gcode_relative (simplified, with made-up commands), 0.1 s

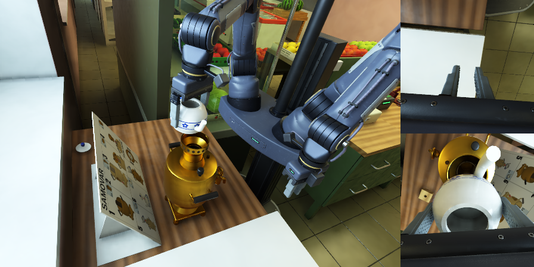R 510 35 398, 1 0 -100, 98 22 1, 103. L 307 316 244, -1 0 -100, -98 21 1, 24. Base. Camera 834 453 752, -53 -59 -61, -80 58 14

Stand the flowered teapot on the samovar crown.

T1 G91 G1 X-0.2 Y1.9 Z-2.1 A0.2 B0.0 C-0.5 S92.7
